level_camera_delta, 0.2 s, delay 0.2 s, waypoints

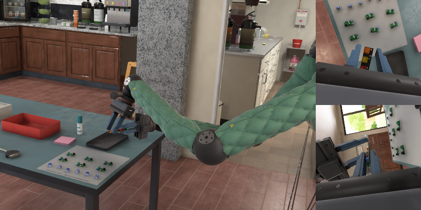R -120 544 1445, -80 -1 -60, -3 100 3, 11. L -163 533 1412, -40 88 -26, -61 -4 79, 36. Camera 667, 2 28 96, 100 -6 0

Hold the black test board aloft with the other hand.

R500500500501501501489 L485466459498482500500
